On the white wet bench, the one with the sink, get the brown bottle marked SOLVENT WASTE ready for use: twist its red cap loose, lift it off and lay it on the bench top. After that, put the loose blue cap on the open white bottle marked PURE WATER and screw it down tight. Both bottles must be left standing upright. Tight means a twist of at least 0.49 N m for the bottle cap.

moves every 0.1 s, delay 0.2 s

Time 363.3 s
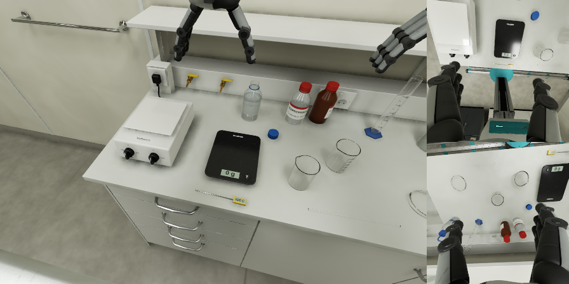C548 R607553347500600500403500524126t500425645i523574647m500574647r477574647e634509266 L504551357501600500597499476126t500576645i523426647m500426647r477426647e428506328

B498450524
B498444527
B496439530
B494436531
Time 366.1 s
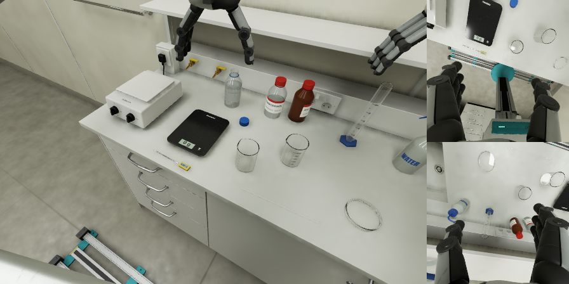C548 R607557350499600507402498520117t500431646i523566647m500566647r477566647e635512266 L504552359500600500595500469117t500569645i523434647m500434647r477434647e428508330

R498530525517493502500t500506499i500496499m500496499r500496499e515519493 L501507516500519500500t500493500i500511500m500511500r500511500
R499531525518492502500t500501500i500501500m500501500r500501500e515521493 L501507516500519500500t500494500i500511500m500511500r500511500
R499531525518492502500t500504502i500496501m500496501r500496501e515524493 L500507516501519500500t500494500i500511500m500511500r500511500
R498532525519492502500t500498500i500499500m500499500r500499500e515527494 L500507516501519500500t500493500i500511500m500511500r500511500
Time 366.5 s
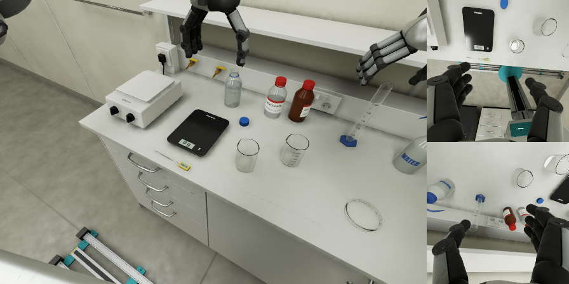C548 R606569361496595530401493508101t500439645i523558646m500558646r477558646e640520264 L505555365500600499583499444094t500559646i523447647m500447647r477447647e430511332

R498532525519492502500t500502500i500499500m500499500r500499500e514527494 L501507517500518500500t500492499i500511500m500511500r500511500
R499532525518492502500t500513500i500494500m500494500r500494500e511527497 L501507517500518500500t500491499i500511500m500511500r500511500
R499532526518491502500t500502499i500501500m500501500r500501500e509529499 L501507516500519500500t500490500i500505500m500505500r500505500
R499532526519491502500t500505500i500497500m500497500r500497500e508531500 L500507516500519500500t500490500i500504500m500504500r500504500
